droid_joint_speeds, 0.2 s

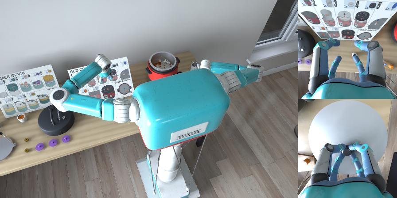R joints 20 67 -44 127 -130 80 22, 340 -334 122, 18 -1 -98, -80 -58 -14, 17, tips 0 -15 123, 14 0 122, 0 16 122, -17 0 122. L joints 55 72 -45 126 -113 87 20, 452 302 321, 42 2 -91, 67 -68 29, 50, tips 0 32 123, 32 0 123, 0 -32 123, -31 0 123. Torso joints 573. Base. Camera -543 344 1356, 56 -19 -80, -33 -94 -1

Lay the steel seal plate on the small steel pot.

[0.61, -0.02, 0.23, -0.29, 0.62, 0.39, -0.17, 0.98, 0.000, 0.000, 0.000, 0.000, 0.000, 0.000, 0.000, 0.000, 0.000, 0.000, 0.000, 0.000, 0.00, 0.01, 0.00, 0.01, 0.00, 0.00, 0.00, 0.60, 0.000, 0.000, 0.000, 0.000, 0.000, 0.000, 0.000, 0.000, 0.000, 0.000, 0.000, 0.000, 0.000, 0.000, 0.000, 0.00]
